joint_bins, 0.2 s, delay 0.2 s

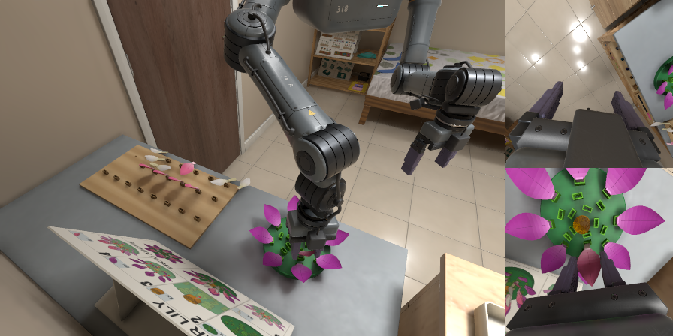R joints 73 35 -95 53 -69 -4 118, 590 -362 888, 3 -1 -100, 18 98 -1, 41. L joints 24 -13 -26 88 0 -115 28, 500 -4 991, 0 0 -100, 0 -100 0, 94. Torso joints 518. Base. Camera 847 -549 1421, -72 18 -67, 26 97 -2

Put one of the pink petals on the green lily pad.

126 126 127 123 131 129 126 106 128 128 128 128 128 128 128 255 128 128 128 128
